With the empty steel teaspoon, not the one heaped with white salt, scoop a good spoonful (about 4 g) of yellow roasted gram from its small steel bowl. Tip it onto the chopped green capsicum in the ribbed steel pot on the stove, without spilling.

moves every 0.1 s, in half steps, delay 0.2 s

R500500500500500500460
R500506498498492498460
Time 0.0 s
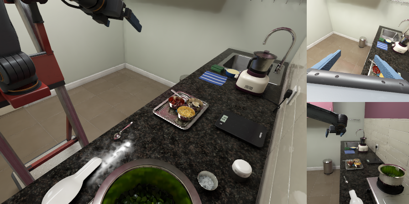C536 R472536421528550582594502467128e361479410

R497516494497482494460
R496532489492466489500
R491546483489450484460
R492558479486440480469
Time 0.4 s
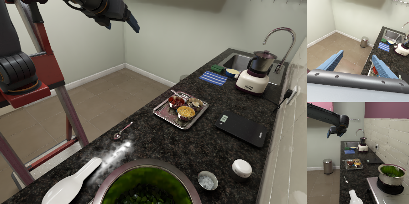C536 R472538421522551583597499476099e363480409

R492562477486436480500
R490562475486434478500
R491564473484432478500
R491562471484432478500
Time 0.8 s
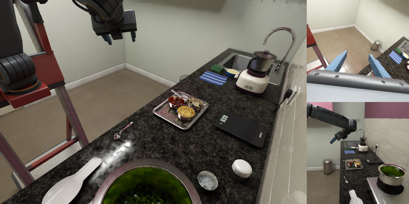C536 R470550416494558582597484519072e379484402

R495564470484434478500
R495564468486434478500
R495564468484434478500
R497564468484434478500
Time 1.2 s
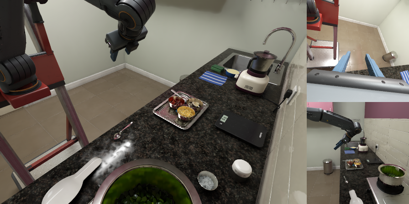C536 R468563410468568565573474563057e394490399

R498562466484432478500
R500562465484432478500
R502560465484434476500
R504560465484434476500
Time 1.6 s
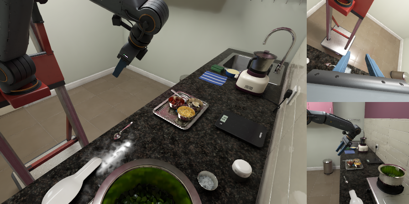C536 R468576403454580538530474592057e402493401

R506562464484434478500
R508560464484434476500
R508560464484434476500
R508560466484434476500
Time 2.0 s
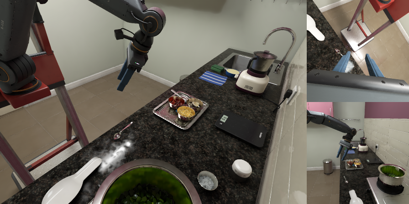C536 R469589396457590508481482597057e402493406

R511562470484434478500
R513566469486436478500
R513574471486438478500
R512584476488446480500
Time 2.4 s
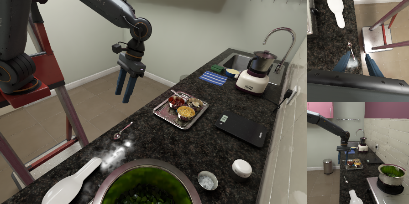C536 R471602389474595481436498577057e396489411

R509592484491456483500
R506582489494472489500
R501558496
R502532498
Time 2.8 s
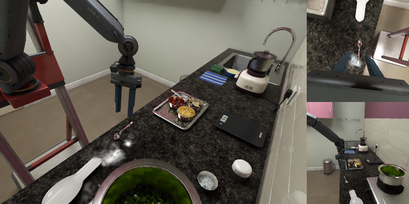C536 R473620384496595469414512549057e393488412

R500514500
hold
R500500500500500500500
R500500500500500500471
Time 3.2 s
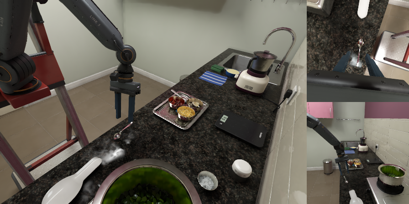C536 R473626384498595468413514547057e396489412

R500506500
R500518500
R500534502500502500500
R500550502
R500552502500502500500
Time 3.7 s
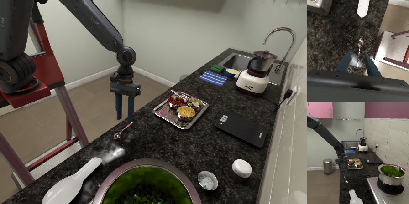C536 R473629384498595468413514547039e397490412

R500544502
R500532502
R500524500
R500514500
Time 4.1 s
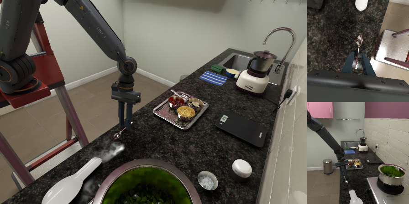C536 R473639384497595468413514548028e404494412

R500506500
hold
hold
R500506500500500500472
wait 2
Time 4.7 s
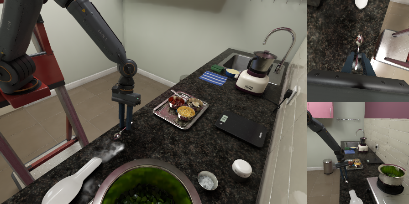C536 R473640384497595468413513548028e406495412

hold
hold
hold
hold
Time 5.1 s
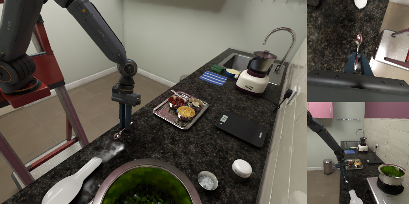C536 R473641384497595468413513548008e406495412

hold
R510492496500498500497
R521480494502496500507
R543458493506494499500
R562440495508490499500
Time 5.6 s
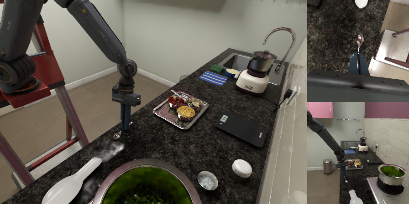C536 R474640384497595468413513547006e406495412

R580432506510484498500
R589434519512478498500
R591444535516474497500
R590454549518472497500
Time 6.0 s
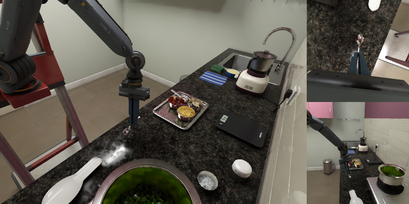C536 R486629384500596473410511542006e405494411

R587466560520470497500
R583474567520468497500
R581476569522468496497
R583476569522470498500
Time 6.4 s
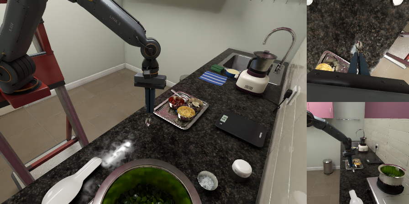C536 R505619394505599485403508524003e410498411

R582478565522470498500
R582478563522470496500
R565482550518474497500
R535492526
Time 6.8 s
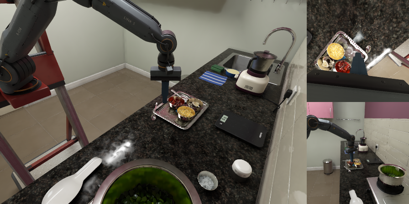C536 R522615408507600502400507503000e419505412

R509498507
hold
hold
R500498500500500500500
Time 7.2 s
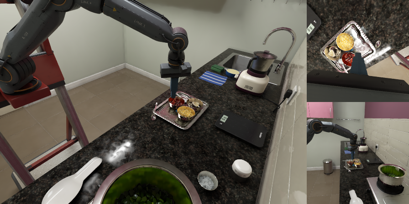C536 R530612415507599510401508492000e425510412

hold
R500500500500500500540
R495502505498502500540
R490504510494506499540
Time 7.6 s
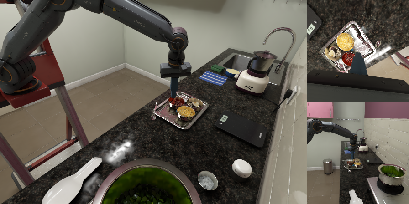C536 R531612415507599510401508492000e425510412

R477508520486512498540
R463514531479518497540
R449522543473524499540
R442528551469528499526
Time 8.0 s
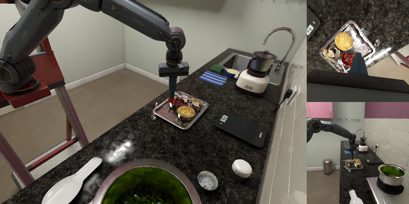C536 R528613417508600505400508496010e423508415

R444536550471524499500
R450542541477518498500
R466540526488512500500
R480530516
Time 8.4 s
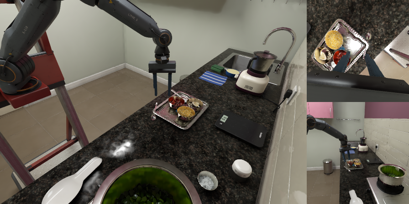C536 R517619426509598484401511512057e417503425

R491518506
hold
hold
hold
